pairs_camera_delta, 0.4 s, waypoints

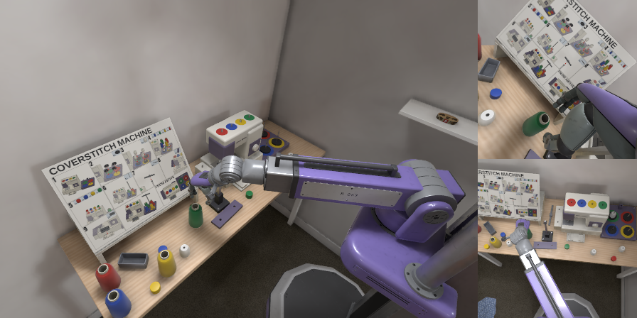R -140 141 915, -8 73 67, -85 -41 34, 49, tips 15 15 122, 24 79 123, 6 80 123, -9 32 78, -18 32 70. Base. Camera 921, 8 -74 -66

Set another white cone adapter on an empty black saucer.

position x=-58 y=+159 z=-4 rotation rx=-0.7 ry=+1.8 rz=+2.1 grip=-1 thumb thumb_x=+0 thumb_y=+1 thumb_z=+0 index index_x=+0 index_y=-1 index_z=+0 middle middle_x=+0 middle_y=+0 middle_z=+0 ring ring_x=+0 ring_y=+0 ring_z=-1 little little_x=+0 little_y=+0 little_z=+1 | base forward=+0 left=+0 turn_left=+0.0
